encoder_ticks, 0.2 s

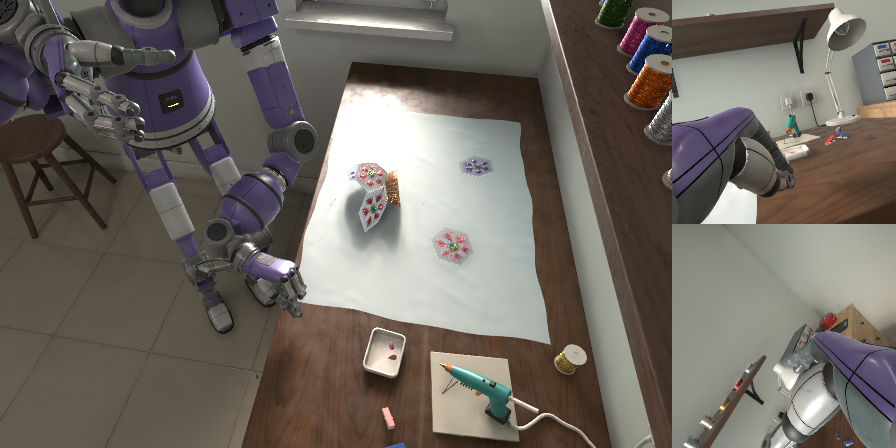R joints 114 58 -48 144 -140 80 -29, 474 -100 1309, 62 78 -10, 78 -62 2, 96, tips 15 -12 123, 21 106 124, 4 106 125, -13 107 122. L joints 58 6 -75 80 -48 -90 118, 557 -5 790, 71 5 -70, -56 -56 -61, 0, tips 15 -42 124, 17 -53 126, 6 -44 68, -10 -41 60. Torso joints 414. Camera 956 -173 1590, -52 36 -78, 57 82 -1
3341,2708,1499,3684,456,2960,1717,96,15,-12,123,21,106,124,4,106,125,-13,107,122,2710,2116,1200,2956,1505,1024,3390,0,15,-42,124,17,-53,126,6,-44,68,-10,-41,60,414

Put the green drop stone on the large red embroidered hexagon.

3340,2708,1499,3684,456,2960,1717,95,15,-12,123,18,106,124,4,80,121,-13,90,122,2710,2116,1199,2956,1504,1024,3390,0,15,-46,123,18,-49,125,6,-44,68,-10,-41,60,414
